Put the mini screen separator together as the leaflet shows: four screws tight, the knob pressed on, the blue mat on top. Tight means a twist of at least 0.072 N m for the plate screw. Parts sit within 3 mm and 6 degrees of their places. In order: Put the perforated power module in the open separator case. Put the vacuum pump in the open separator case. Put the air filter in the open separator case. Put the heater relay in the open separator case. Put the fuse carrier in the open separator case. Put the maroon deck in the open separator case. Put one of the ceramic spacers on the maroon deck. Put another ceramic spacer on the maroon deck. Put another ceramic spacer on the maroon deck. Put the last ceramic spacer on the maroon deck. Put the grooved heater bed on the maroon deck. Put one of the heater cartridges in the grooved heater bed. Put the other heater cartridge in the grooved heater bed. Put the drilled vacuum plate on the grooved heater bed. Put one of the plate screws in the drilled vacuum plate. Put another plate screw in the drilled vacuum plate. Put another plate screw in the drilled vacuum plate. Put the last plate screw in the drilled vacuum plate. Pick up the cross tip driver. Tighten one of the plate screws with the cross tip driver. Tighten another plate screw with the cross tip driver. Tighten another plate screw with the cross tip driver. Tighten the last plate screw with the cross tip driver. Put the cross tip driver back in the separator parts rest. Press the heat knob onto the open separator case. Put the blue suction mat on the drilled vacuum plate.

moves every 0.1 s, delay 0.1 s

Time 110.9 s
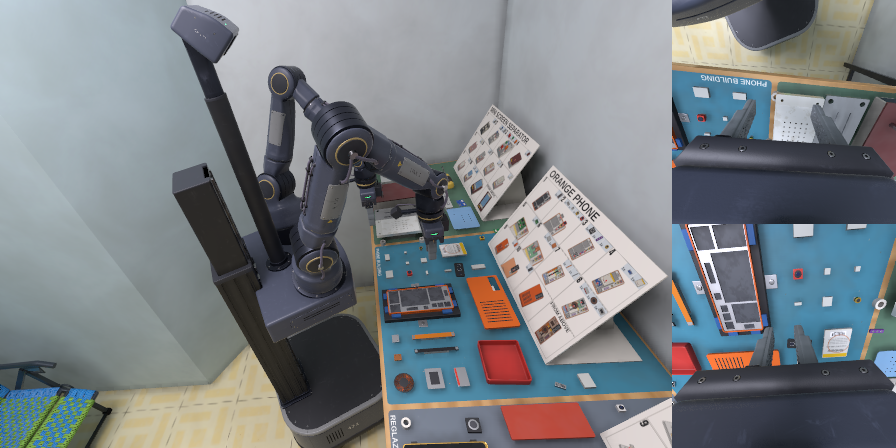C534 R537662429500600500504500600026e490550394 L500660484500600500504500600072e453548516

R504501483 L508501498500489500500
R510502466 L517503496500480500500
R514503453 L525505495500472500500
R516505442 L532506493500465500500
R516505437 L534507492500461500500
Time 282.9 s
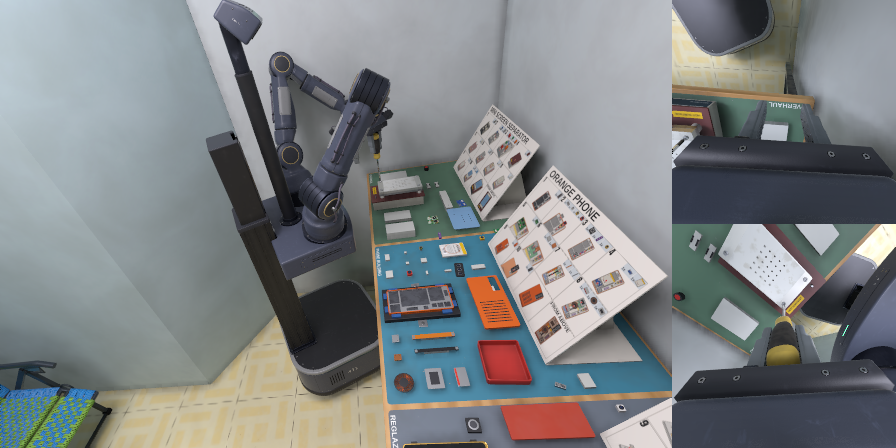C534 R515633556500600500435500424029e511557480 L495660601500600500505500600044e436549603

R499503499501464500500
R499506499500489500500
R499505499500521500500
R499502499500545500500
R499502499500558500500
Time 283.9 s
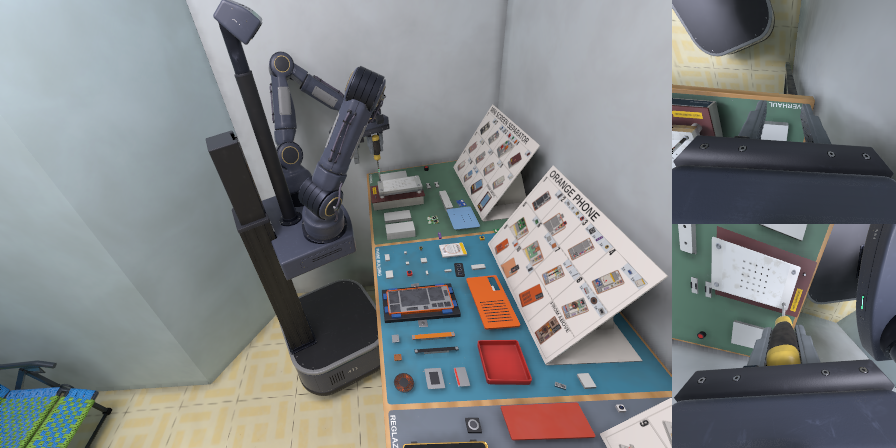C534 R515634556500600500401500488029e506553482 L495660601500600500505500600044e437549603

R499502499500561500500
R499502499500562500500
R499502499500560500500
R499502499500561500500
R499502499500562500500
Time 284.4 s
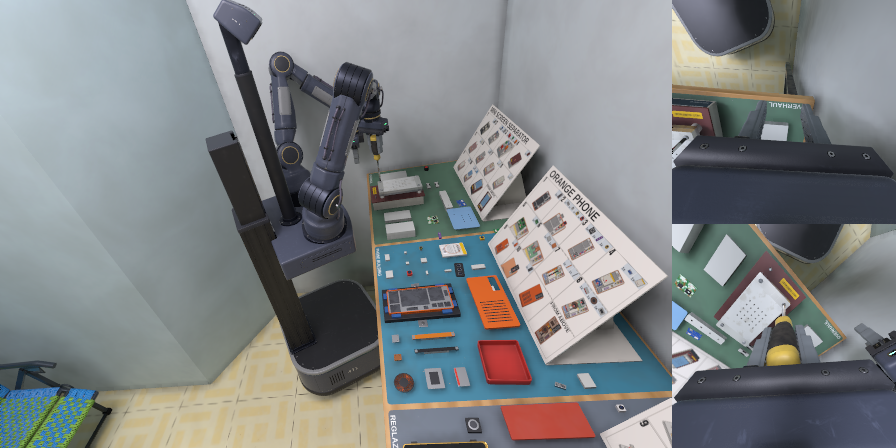C534 R515634556500600500442500581029e499550484 L495660601500600500505500600044e437549603

R499502499500561500500
R499502499500561501500e492497504
R499502498501562501500
R499502498501561500500
R499502499500562500500
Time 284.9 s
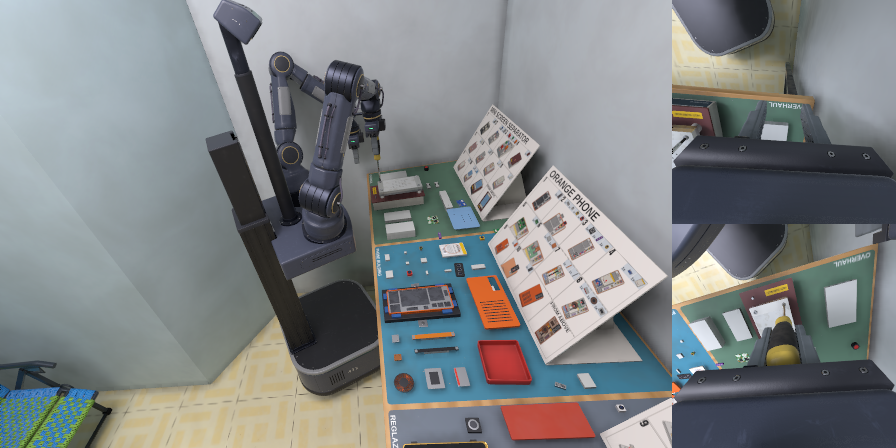C534 R515634556500600500544500590029e493548486 L495660601500600500505500600044e437549603

R499502499500560500500
R499502499500562501500
R499502499500561500500
R499502499500557500500
R499502499500537500500
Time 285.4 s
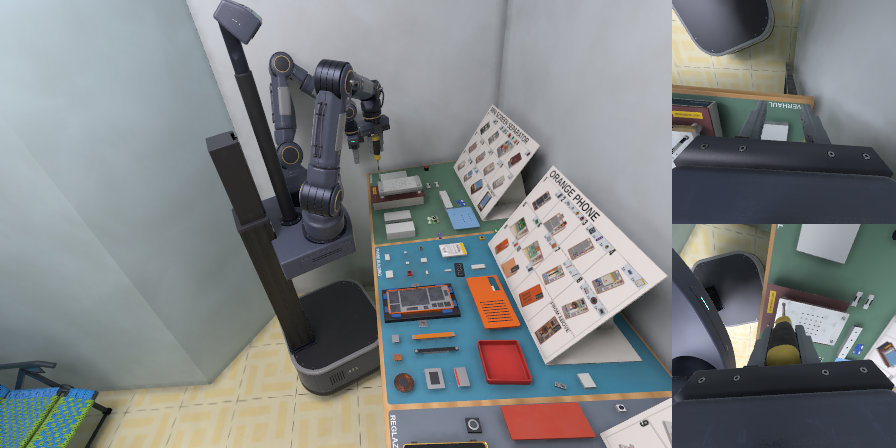C534 R515634556500600499600500506029e487546490 L495660601500600500505500600044e437549603

R499502498501516500500
hold
R499502499
hold
R499498499
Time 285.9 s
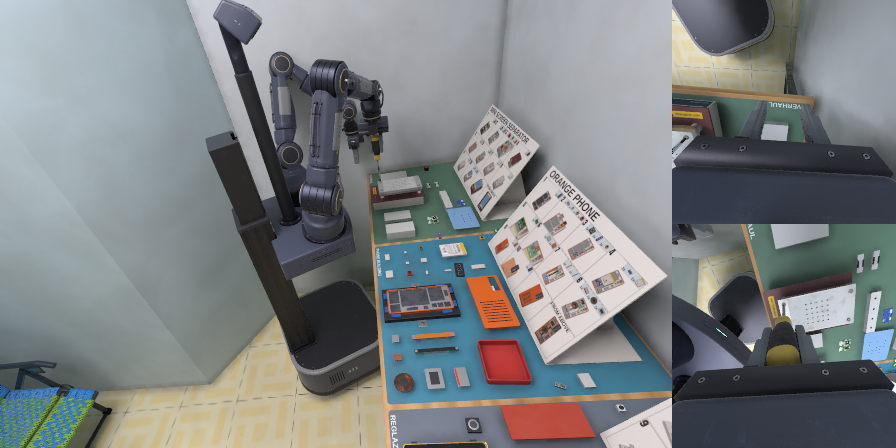C534 R515634556500600500599500483029e486546490 L495660601500600500505500600044e437549603

R499495499500497500500
R499495499500477500500
R499497499500455500500
R500499499500443500500
R500499499500441500500
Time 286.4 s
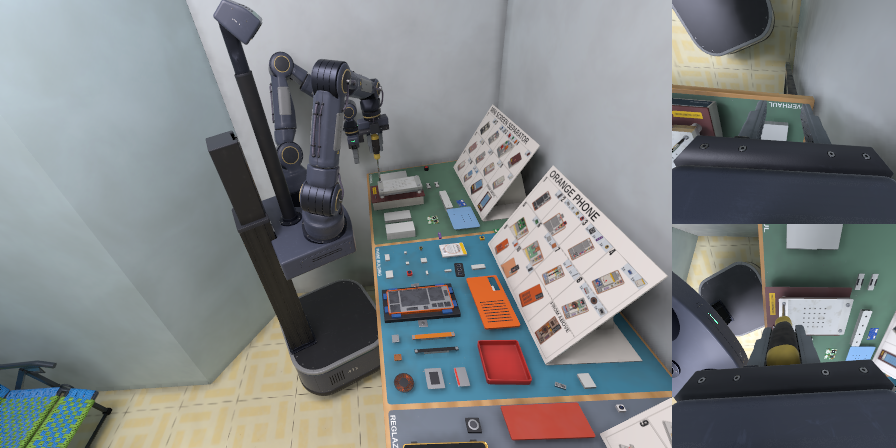C534 R515633556500600500597500525029e488546488 L495660601500600500505500600044e436549603

R499499500500441500500
R499499499500440500500
R499499499500440500500e516505494
R499499499500439501500
R499499499500439501500
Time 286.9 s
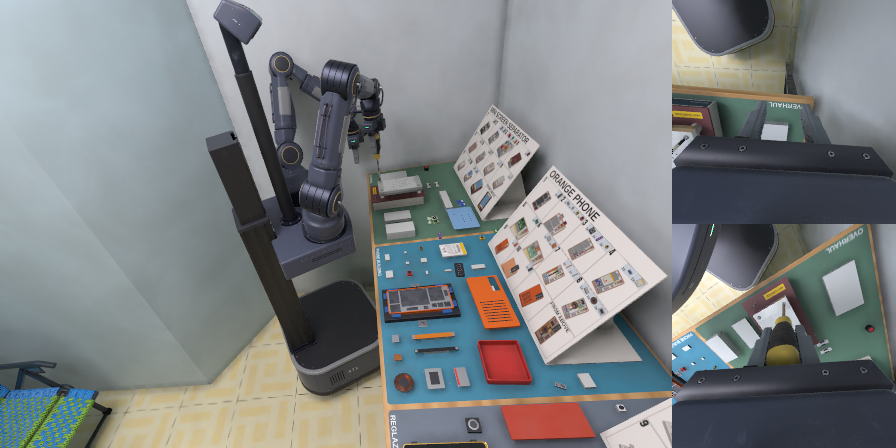C534 R515633556500600500526500597029e495548485 L495660601500600500505500600044e437549603

R499499499500440500500
R499499499500440500500
R499500499500439500500
R500500499500441500500
R499500499500441500500
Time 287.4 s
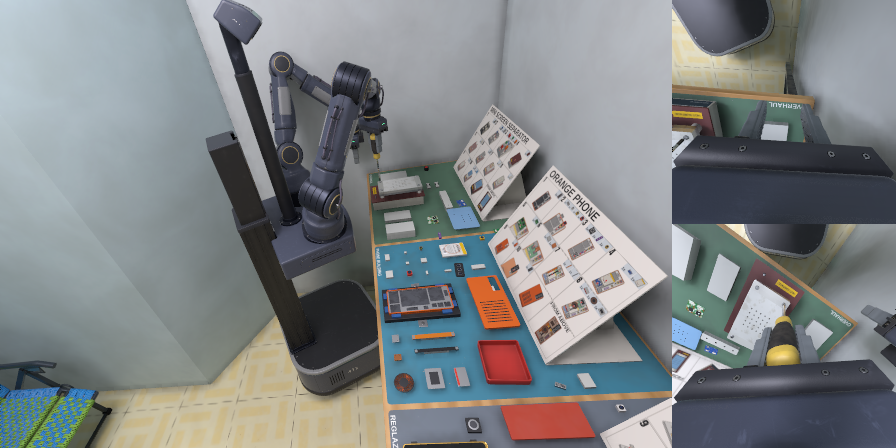C534 R515633556500600500427500569029e501551483 L495660601500600500505500600044e437549603

R499499499500439500500
R499499499500439500500
R499499499500440500500
R499499499501441500500
R500499499501439500500e516510495
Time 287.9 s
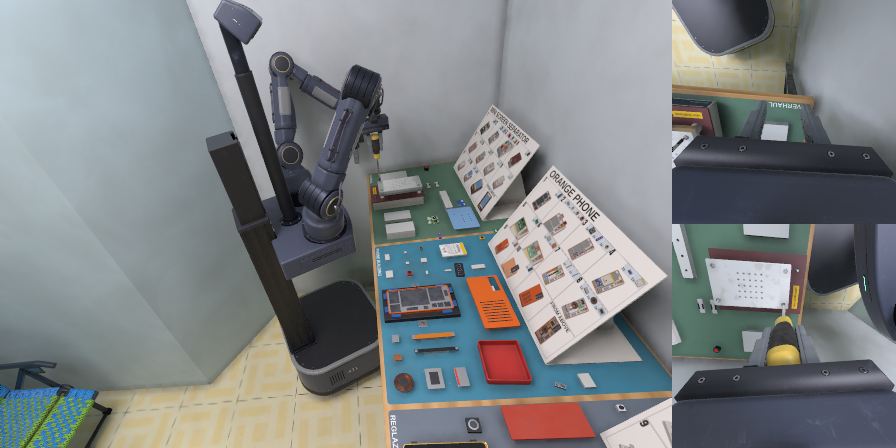C534 R515633556500600500405500469029e507554481 L495660601500600500505500600044e437549603

R500500498500440500500
R499500499500441500500
R499500499500444500500
R499503499500463500500
R499506499500490500500
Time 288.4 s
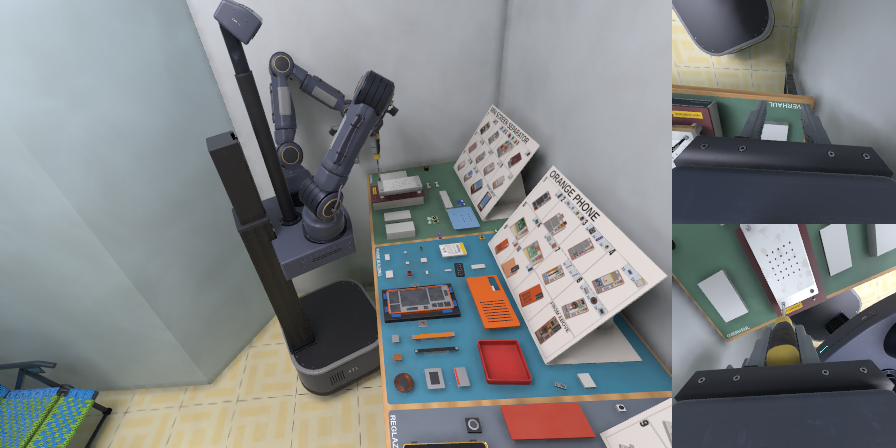C534 R515633556500600500477500403029e514559480 L495660601500600500505500600044e436549603

R499505499500521500500
R499502499500546500500
R499502499500558500500
R499502499500561500500
R499502499500562500500e489493504
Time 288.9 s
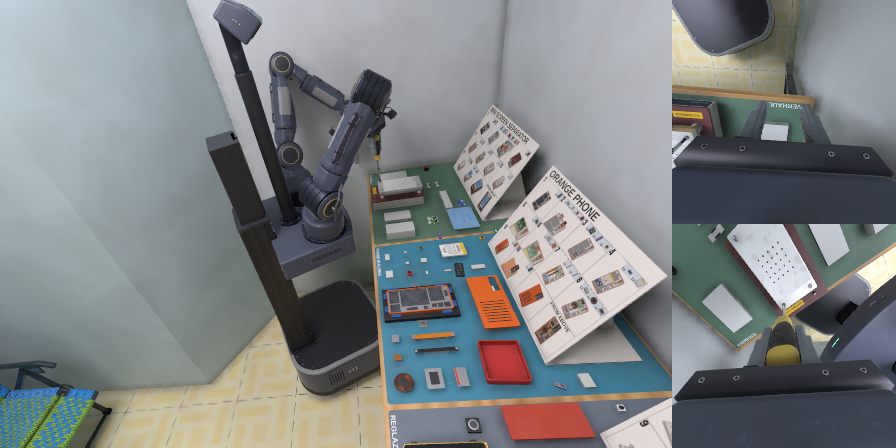C534 R515634556500600500428500431029e509555481 L495660601500600500505500600044e437549603

R499502499500562500500
R499502499500561500500
R499502499500561500500
R499502499500561500500
R499502499500561500500
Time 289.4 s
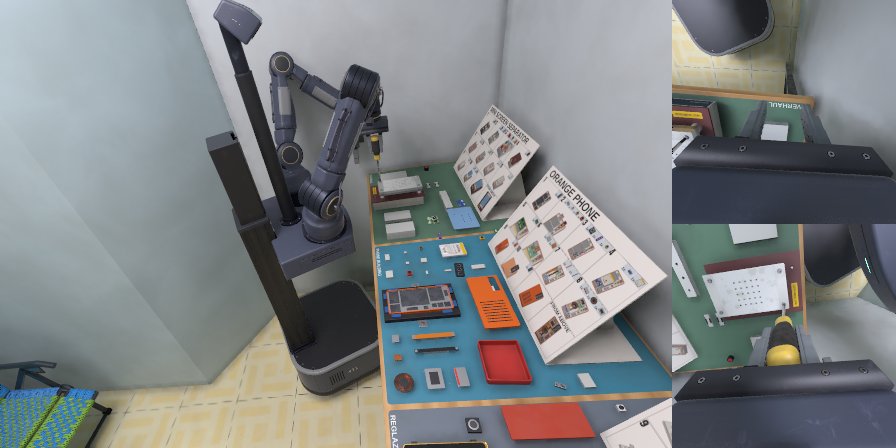C534 R515634556500600500405500530029e503551483 L495660601500600500505500600044e437549603

R499502499500562500500
R499502499500561500500
R500502499500561501500
R500502499500561501500
R499502499500562500500
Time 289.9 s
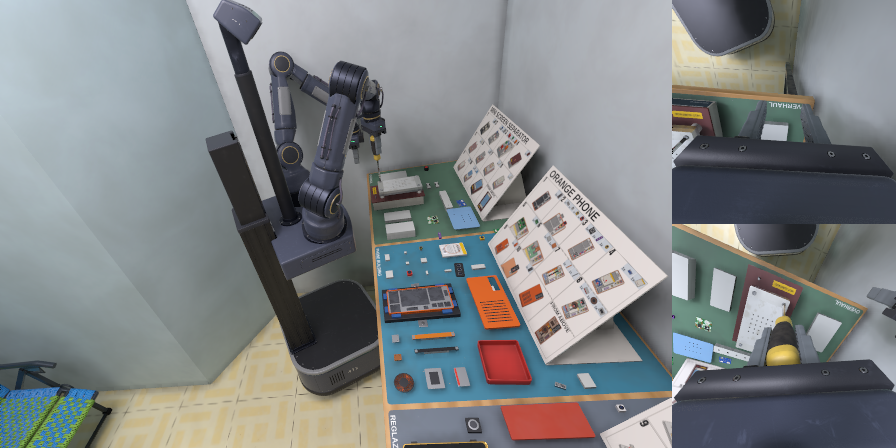C534 R515634556500600500481500598029e496549485 L495660601500600500505500600044e437549603

R498502499500561500500
R499502499500561500500
R499502498500562500500
R499502499500561500500e491498504
R499502498501562500500
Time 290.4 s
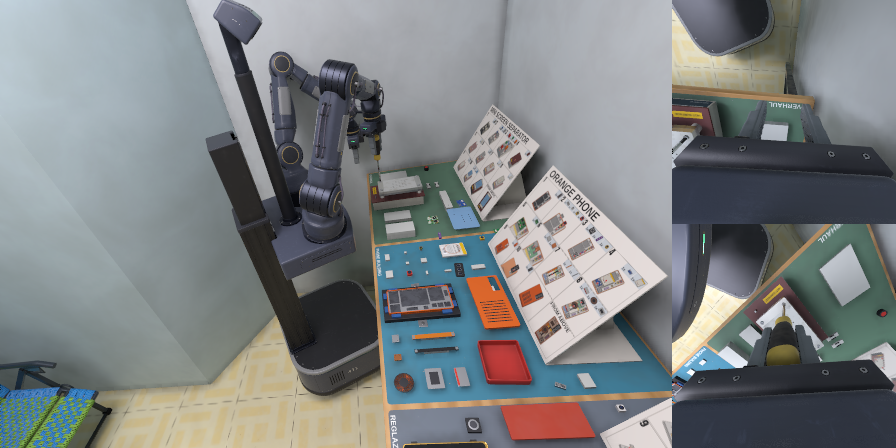C534 R515634556500600500577500563029e490547488 L495660601500600500505500600044e437549603

R499502499501561500500
R499502499500558500500
R499502499500538500500
R499502499500516500500
hold
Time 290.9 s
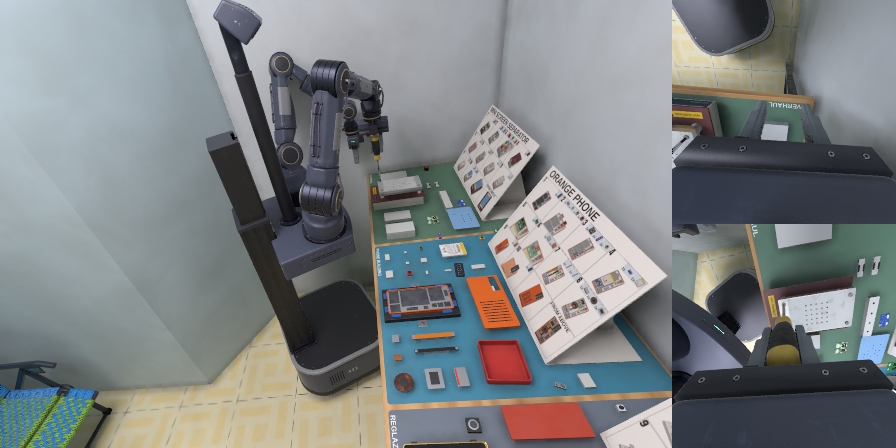C534 R515634556500600500599500484029e486546490 L495660601500600500505500600044e437549603

hold
R499498499
R499495499501496500500
R499494499501477500500
R499496499500455500500
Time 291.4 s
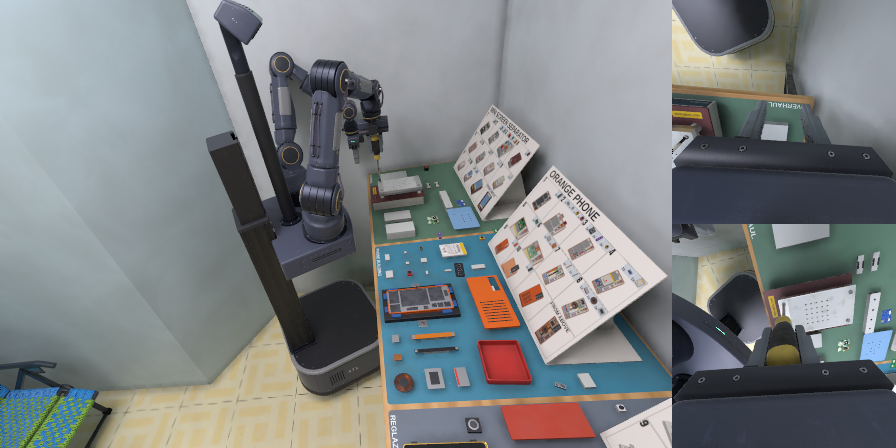C534 R515633556500600500600500495029e486546489 L495660601500600500505500600044e436549603

R500499499500443500500
R500500499500440500500
R499499499500441500500
R499499499500440500500
R499499499500440500500
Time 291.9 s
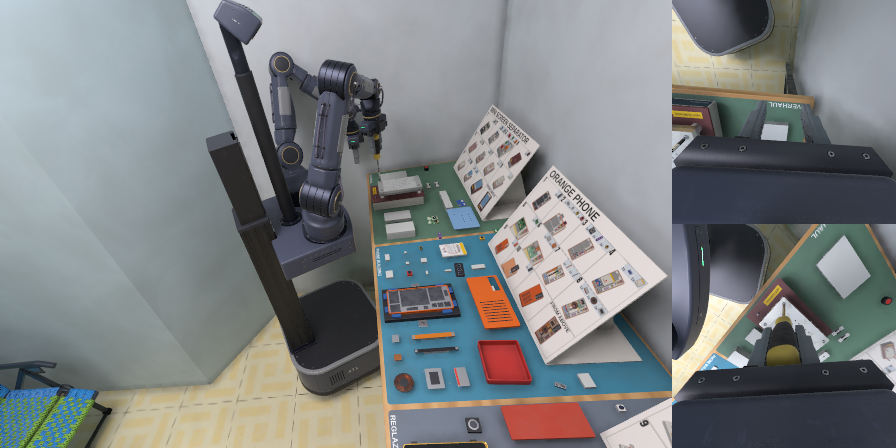C534 R515633556500600500554500584029e492547486 L495660601500600500505500600044e436549603

R499499499500441500500
R499500499500440500500
R499500499500440500500
R499499499500440500500
R499499499500440500500e515507496
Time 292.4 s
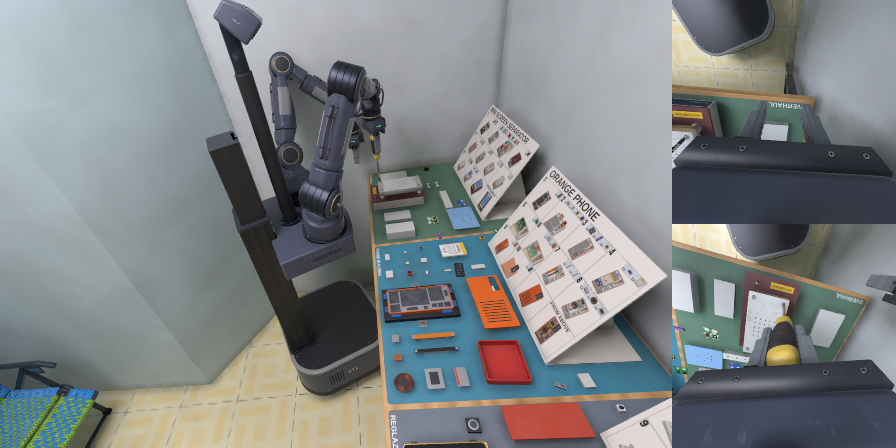C534 R515633556500600500452500588029e498549484 L495660601500600500505500600044e436549603

R499499499500441500500
R500499499500440500500
R499499499500439500500
R499500499500440500500
R499500499500441500500
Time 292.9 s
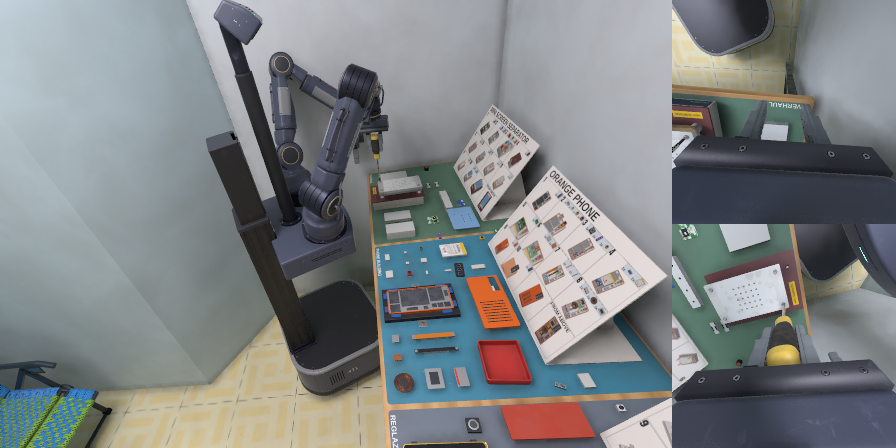C534 R515633556499600500400499501029e505553482 L495660601500600500505500600044e436549603

R500499499500439499500
R499499499501439499500
R499499499500440500500e517510496
R499499499500441500500
R500500499500444500500
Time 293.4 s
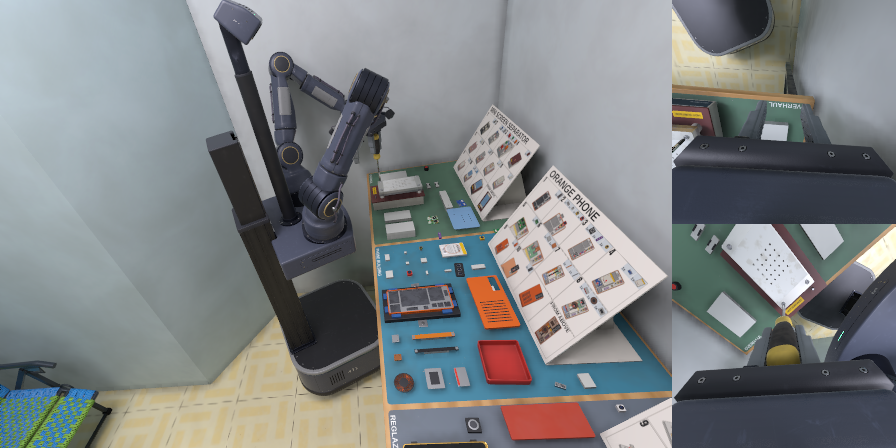C534 R515633556500600500452500412029e512557480 L495660601500600500505500600044e436549603

R499504499500464500500
R499506499500490500500
R499505499500521500500
R499503499500545500500
R499502499500557500500
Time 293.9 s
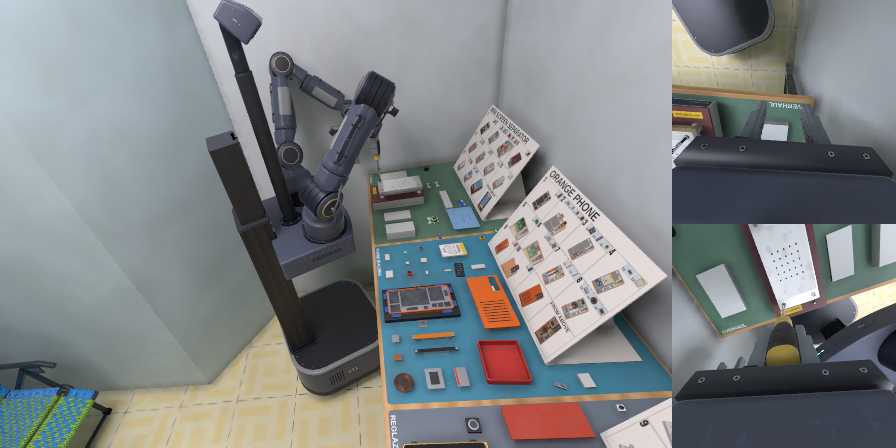C534 R515634556500600500454500411029e512557480 L495660601500600500505500600044e437549603

R499502499500561500500
R499502499500560500500
R499502499500561500500
R499502499500560500500
R499503499500561500500
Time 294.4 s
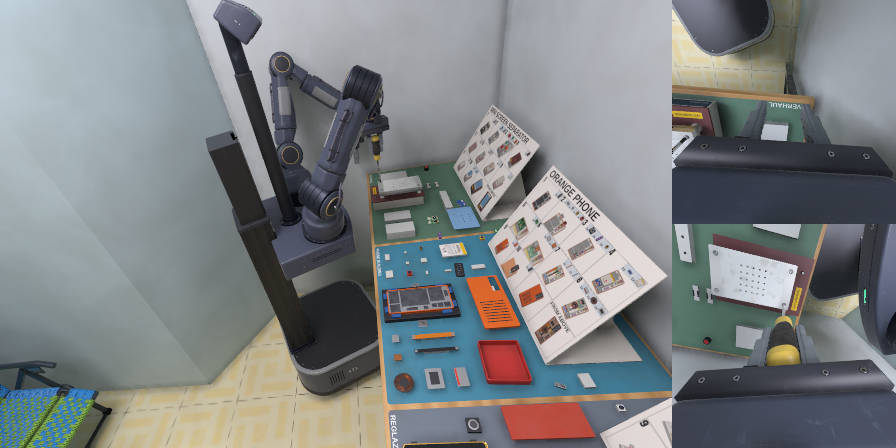C534 R515634556500600500400500497029e505553482 L495660601500600500505500600044e437549603

R499503499500560500500
R500503499500561501500e491496504
R500503499500561501500
R499503499500561500500
R499503499500561500500
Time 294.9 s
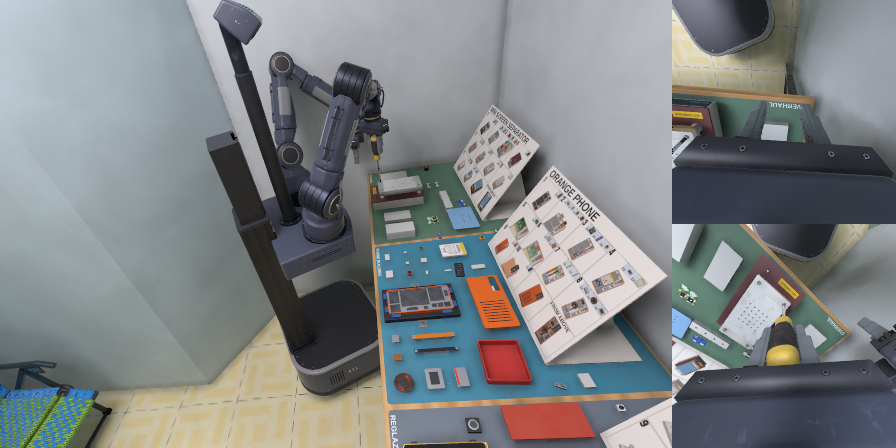C534 R515634557500600500447500585029e499550484 L495660601500600500505500600044e437549603

R499503499500561500500
R499503499500562500500
R499503498500560500500
R499503498501561500500
R499504498501562500500
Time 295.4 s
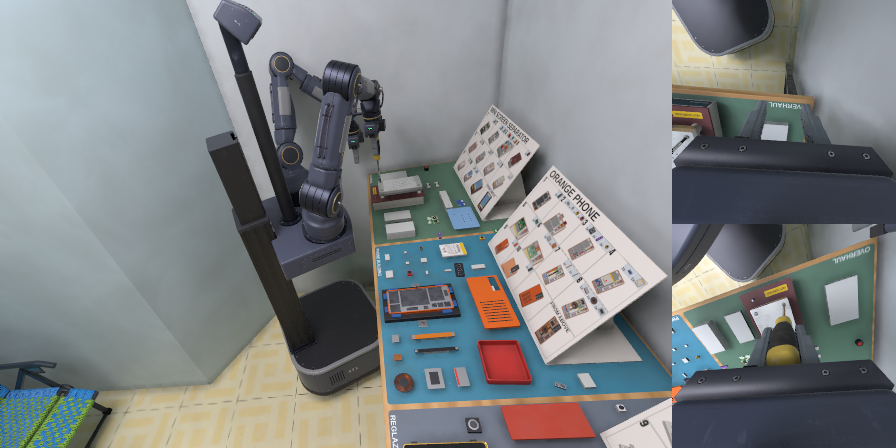C534 R515634556500600500547500588029e492547487 L495660601500600500505500600044e437549603

R499504499500562500500
R499504499500558501500
R499503499500538501500
R499503499501517500500
hold
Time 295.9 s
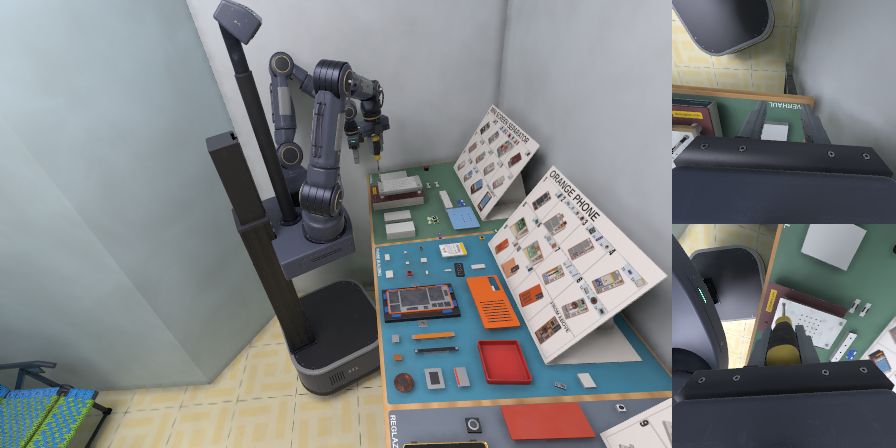C534 R515634556500600499594500533029e488546489 L495660601500600500505500600044e437549603

hold
R499498499500499501500
R500492499500491501500
R501489499501473500500
R503488498501454500500
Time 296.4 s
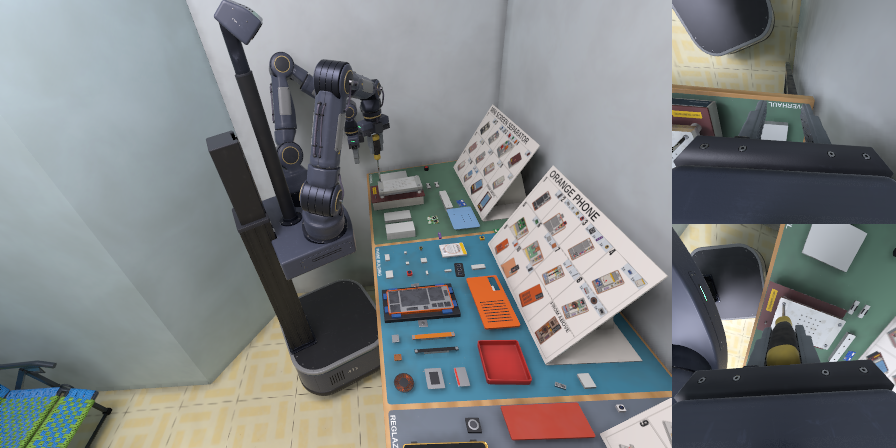C534 R516632556500600500588500547029e488546488 L495660601500600500505500600044e436549603

R507493498500443500500e517505494
R512497499500442500500
R516499499500442500500
R518498499500441500500
R520498499500442500500
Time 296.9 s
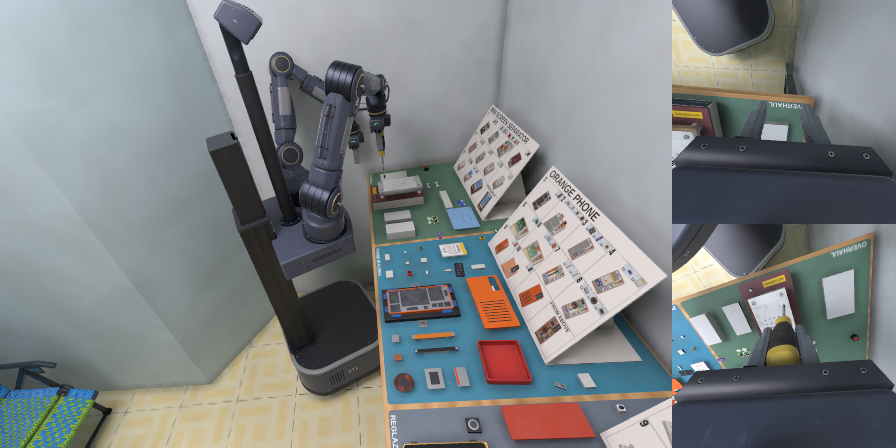C534 R522630556500600500505500600029e497549485 L495660601500600500505500600044e436549603

R522498498500442500500
R524498498500442499500
R524498498500441499500
R525498498500441500500
R526498498500441500500
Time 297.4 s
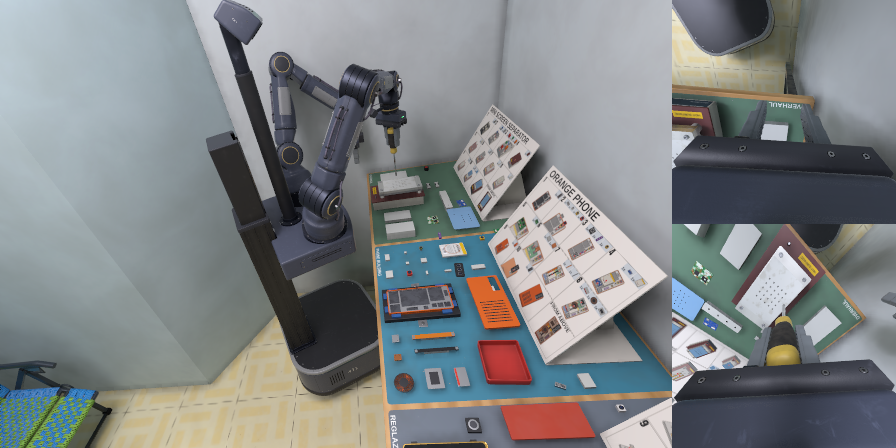C534 R535630555500600500416500555029e507554484 L495660601500600500505500600044e436549603

R524497498500443500500
R522498498500442500500
R521498499500441500500
R520498498500442500500
R516498498501443499500e518514496
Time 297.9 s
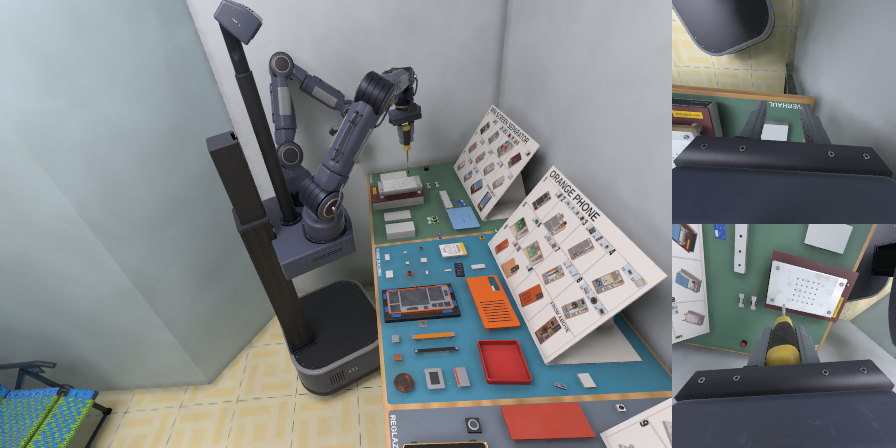C534 R547629555499600499410499456029e516561484 L495660601500600500505500600044e436549603

R513498498501443499500
R510499499500441500500
R506499499500445500500
R502499499500465500500
R500499499
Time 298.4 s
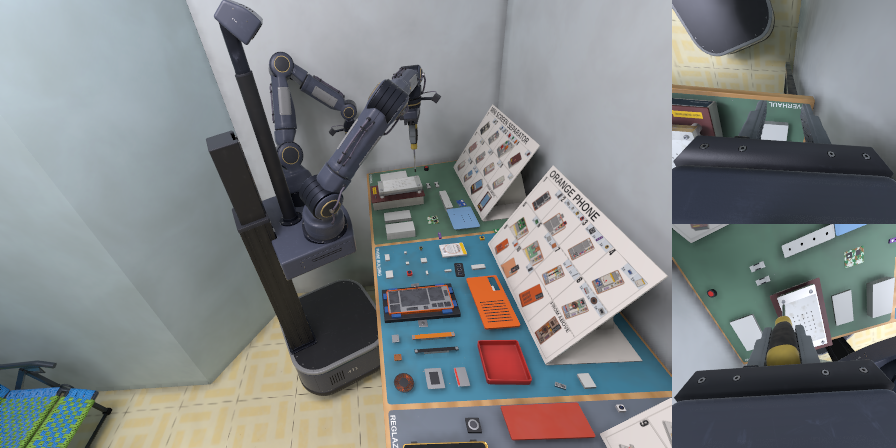C534 R552629554500600500480500402029e522566482 L495660601500600500505500600044e436549603

R499499500500497500500
hold
hold
R499503499
R499507499
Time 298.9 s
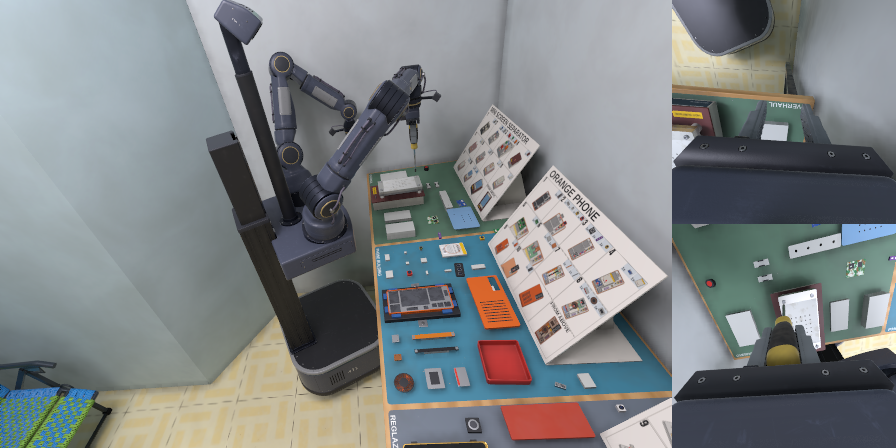C534 R552629554500600500483500402029e522566482 L495660601500600500505500600044e436549603

R499509499
R499509499
R499508499
R500507499
R499504499
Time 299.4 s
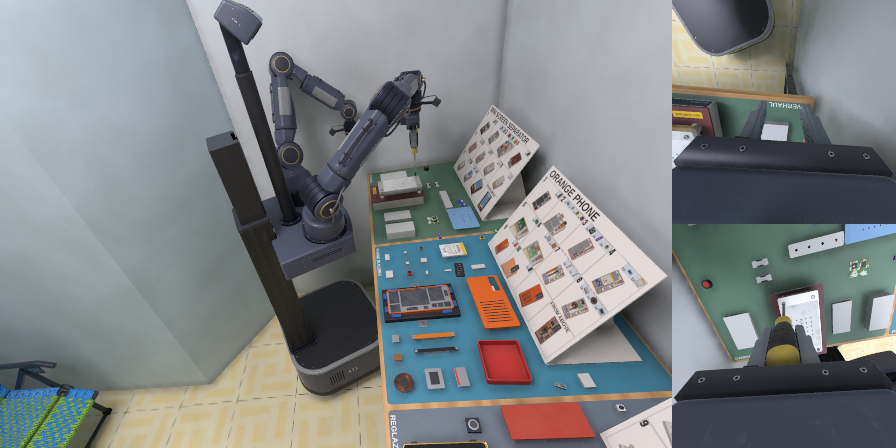C534 R552633554500600500482500402029e523567482 L495660601500600500505500600044e436549603

R499502499500504500500
R499502499500524500500
R499502500500546500500
R499502500500557500500
R499502500500561500500
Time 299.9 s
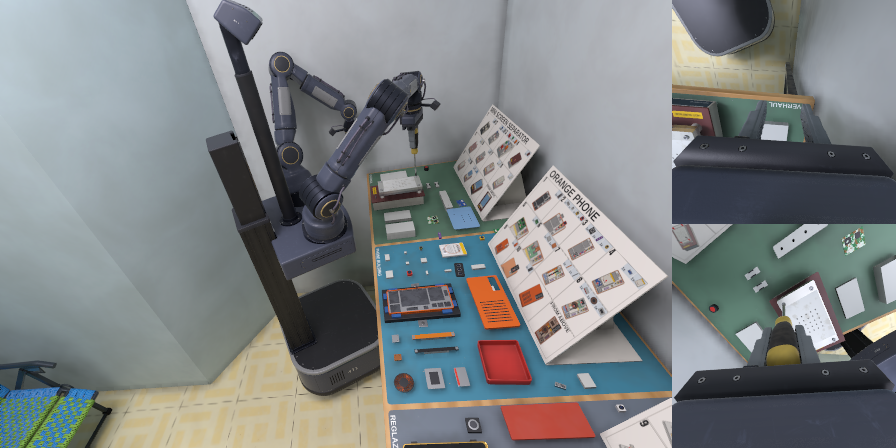C534 R552634554500600500435500424029e521565483 L495660601500600500505500600044e436549603

R499502499500561500500
R499502499500561500500e493494505
R499502499500561500500
R499502499500560500500
R499502499500562500500
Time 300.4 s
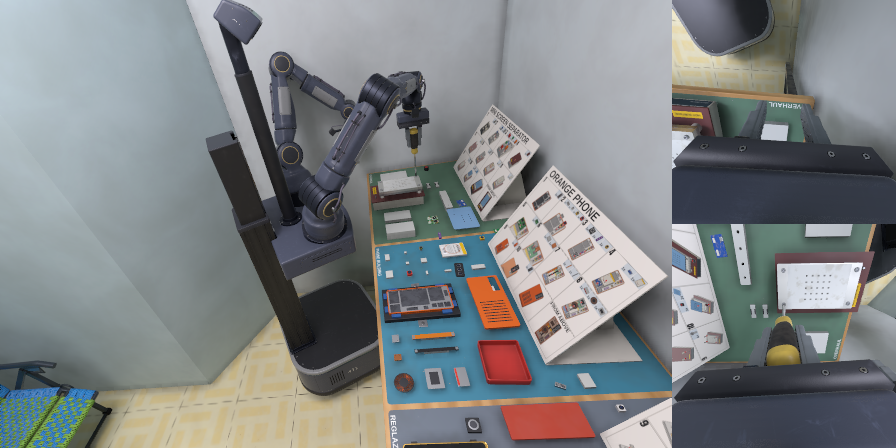C534 R552634554500600500402500519029e516561486 L495660601500600500505500600044e437549603

R499502499500562500500
R499502499500561500500
R499502499500560500500
R499502499500562500500
R499502499500561500500
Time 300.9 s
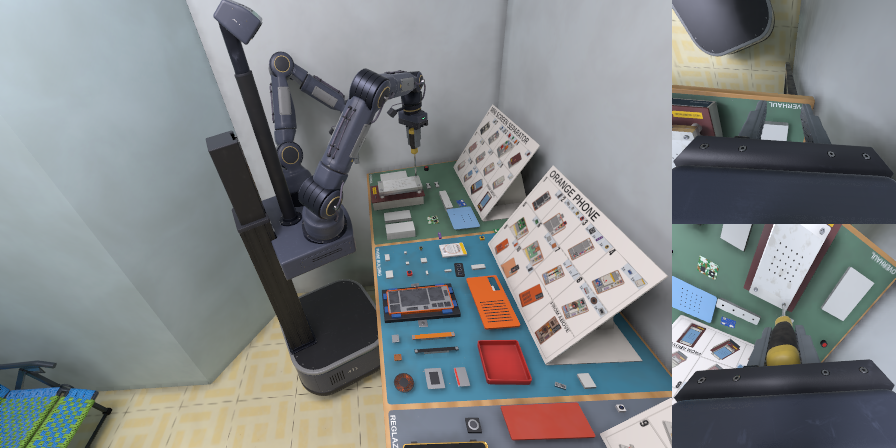C534 R552634554500600500470500595029e510557490 L495660601500600500505500600044e437549603

R499502499500562500500
R499502499500561500500
R499502499500561500500e493498508
R499502499500560500500
R499502499500561500500
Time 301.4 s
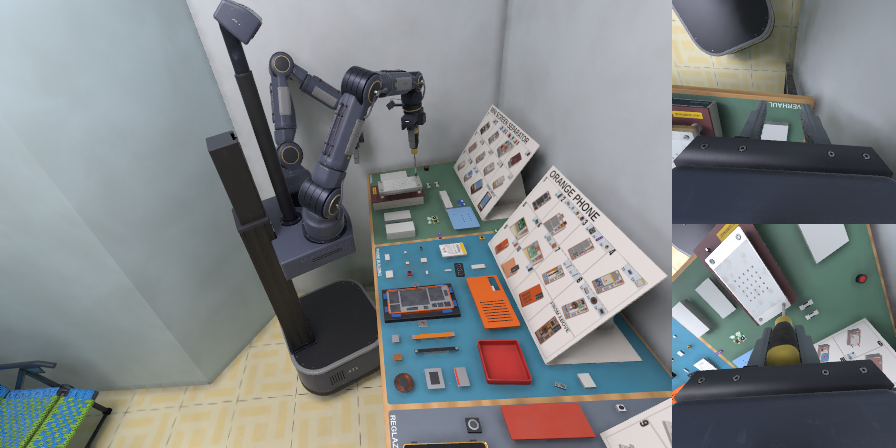C534 R552634554500600500570500571029e505555494 L495660601500600500505500600044e437549603

R499502499500561500500
R499502499500561500500
R499502499500557500500
R498502499500538500500
hold
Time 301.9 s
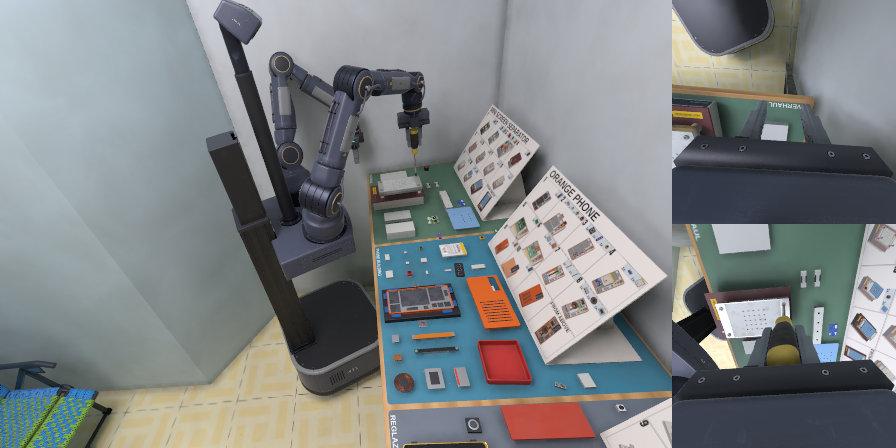C534 R552634554500600500599500485029e500554499 L495660601500600500505500600044e436549603

hold
R499502499
hold
R499498499
R499495499500497500500
R499494499500477500500
R499496499500455500500
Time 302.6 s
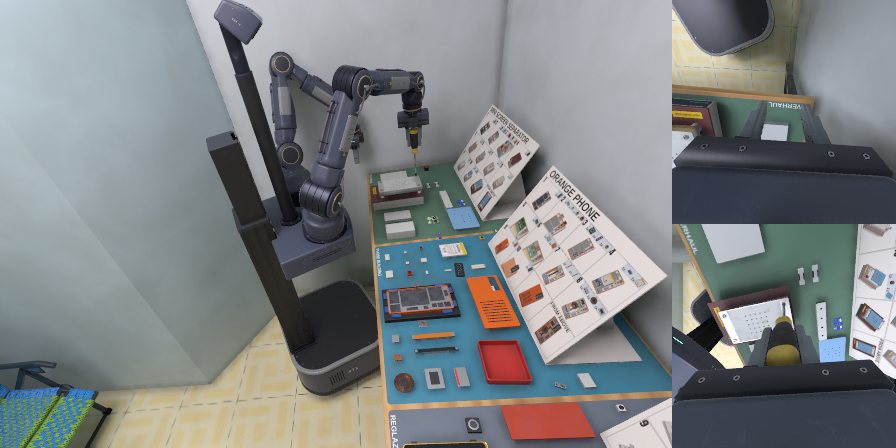C534 R552633554500600500599500487029e500554498 L495660601500600500505500600044e436549603

R499499499500443500500
R499499500501440500500
R499499500500439500500
R500499499500440500500
R499499499500441500500
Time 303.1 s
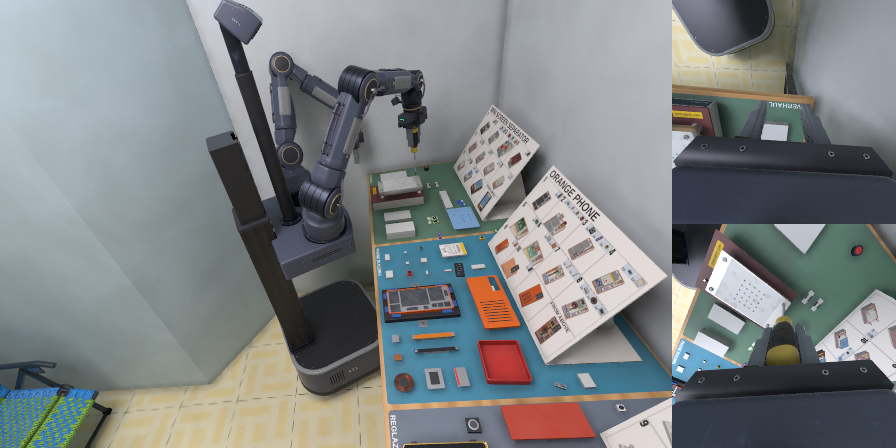C534 R552633554500600500563500578029e506555494 L495660601500600500505500600044e436549603

R499499499500439500500
R499499499500440500500
R499500499500439500500e514507491
R499499499500440500500
R499499499500440500500
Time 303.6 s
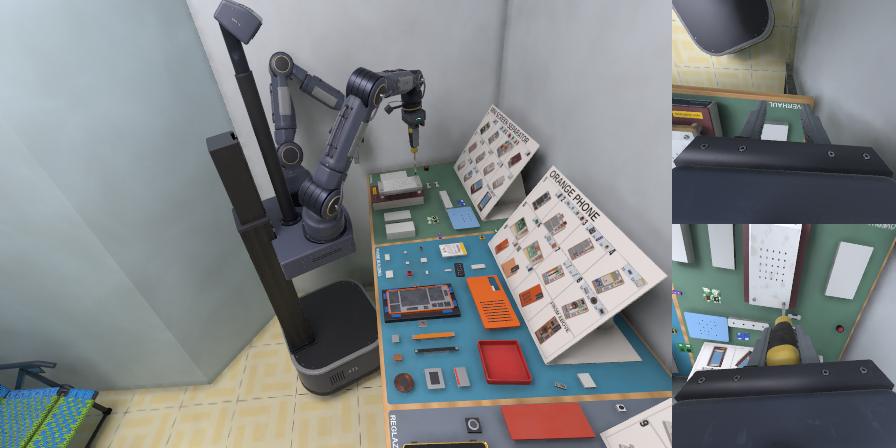C534 R552633554500600500462500593029e511558489 L495660601500600500505500600044e436549603

R499499500500440500500
R499500499500440500500
R499500499500440500500
R499499499500439500500
R499499499500439500500
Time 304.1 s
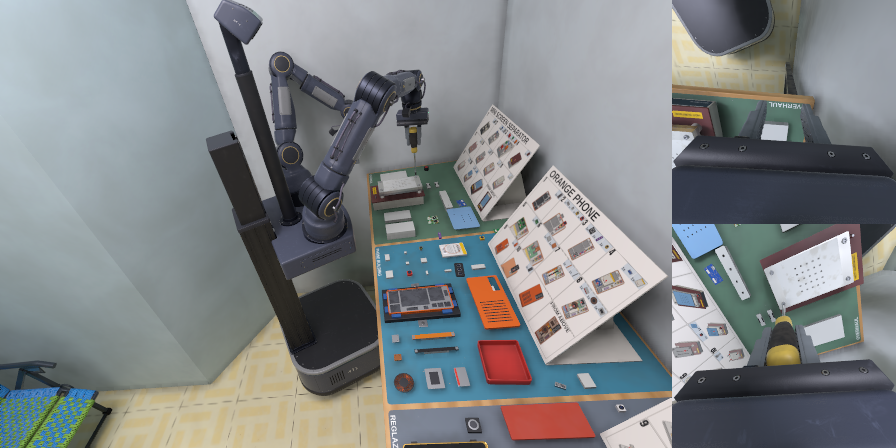C534 R552633554500600500401500511029e516561486 L495660601500600500505500600044e436549603

R499499499500440500500
R499499499500439500500
R499499499500439500500e513511493
R500500499500440500500
R500500499501444500500
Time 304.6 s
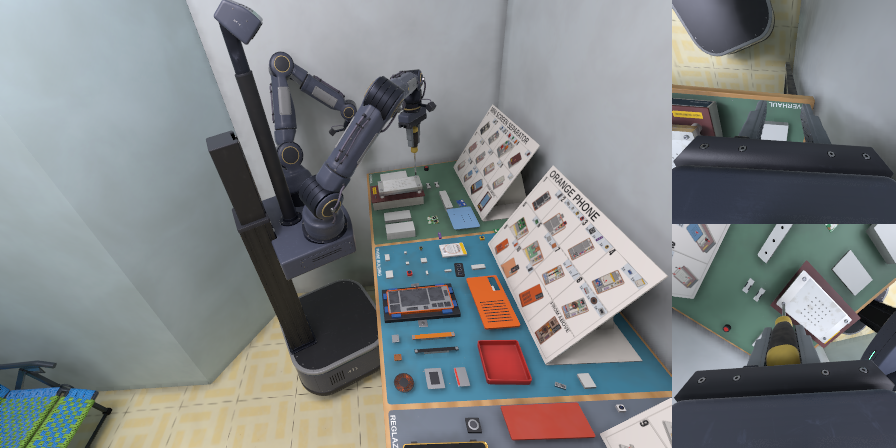C534 R552632554500600500442499418029e522566482 L495660601500600500505500600044e436549603

R499503499501463500500
R499506499500489499500
R499505499500521500500
R499502500500546500500
R499502500500559500500
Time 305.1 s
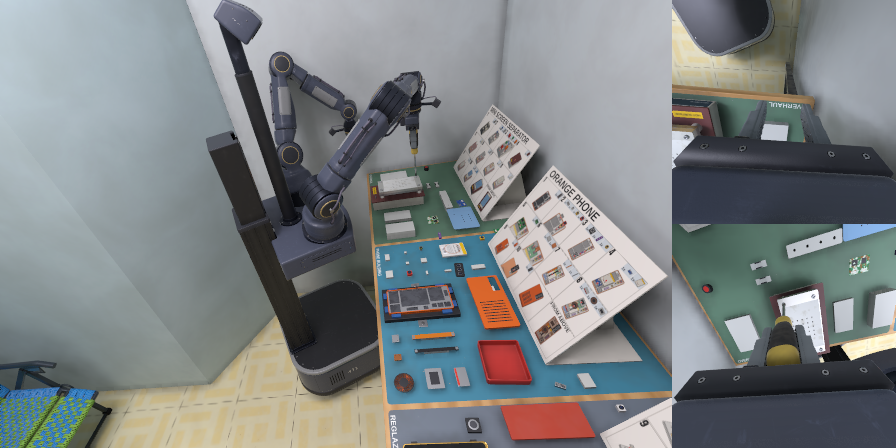C534 R552634554500600500462500408029e522566482 L495660601500600500505500600044e436549603

R499502500500561500500
R499502499500561500500
R499502499500560500500
R499502500500562500500
R499502499500561500500
